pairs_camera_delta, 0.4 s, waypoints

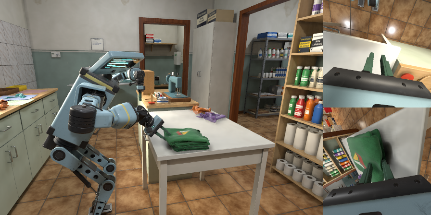R 27 160 1028, 72 61 34, -65 76 4, 28. L -183 -72 1562, 0 97 25, -23 -24 94, 20. Base. Camera 1291, 1 -97 -25

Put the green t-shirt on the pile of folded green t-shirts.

R: position x=-28 y=-31 z=-16 rotation rx=-2.9 ry=-2.6 rz=+10.4 | L: position x=+0 y=+0 z=+0 | base forward=+0 left=+0 turn_left=+0.0
